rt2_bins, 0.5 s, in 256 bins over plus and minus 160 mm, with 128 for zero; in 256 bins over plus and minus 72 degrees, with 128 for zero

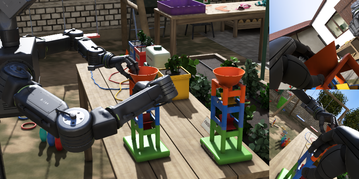R 470 -184 279, -15 48 -86, -11 86 50, 28, tips 13 19 104, 20 60 106, 5 60 105, -9 34 55, -18 33 50. L 487 9 313, 51 -56 -65, -49 43 -76, 15, tips 13 -26 104, 20 -54 105, 5 -54 105, -8 -34 52, -18 -33 47. Base. Camera 253 -1428 795, 15 92 -35, 98 -18 -4

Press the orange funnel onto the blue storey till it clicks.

0 128 128 128 128 128 128 165 128 128 128 128 128 128 128 128 128 128 128 128 128 128 128 119 140 162 145 143 129 206 128 128 128 128 128 128 128 128 128 128 128 130 128 128 129 128 128 128
